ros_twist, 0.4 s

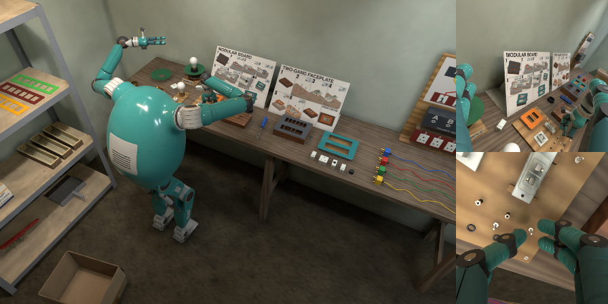R 424 -97 867, 3 -7 -100, 56 -82 8, 11, tips 0 -14 145, 12 14 146, -12 14 146. L 500 281 1193, 64 -76 -7, -70 -62 35, 126, tips 0 75 145, 12 -74 147, -12 -74 147. Base. Camera -862 -991 2171, 58 35 -73, 51 -86 0

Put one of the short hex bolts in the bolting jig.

right_twist: {linear: {x: 0.000, y: 0.000, z: -0.043}, angular: {x: 0.00, y: 0.00, z: 0.00}}
right_gripper: {position: 0.007}
right_thumb: {thumb_x: 0.000, thumb_y: 0.003, thumb_z: 0.001}
right_index: {index_x: 0.000, index_y: -0.001, index_z: 0.000}
right_middle: {middle_x: 0.000, middle_y: -0.001, middle_z: 0.000}
left_twist: {linear: {x: 0.000, y: 0.000, z: 0.000}, angular: {x: 0.00, y: 0.00, z: 0.00}}
left_gripper: {position: 0.126}
left_thumb: {thumb_x: 0.000, thumb_y: 0.000, thumb_z: 0.000}
left_index: {index_x: 0.000, index_y: 0.000, index_z: 0.000}
left_middle: {middle_x: 0.000, middle_y: 0.000, middle_z: 0.000}
cmd_vel: {linear: {x: 0.000, y: 0.000}, angular: {z: 0.000}}
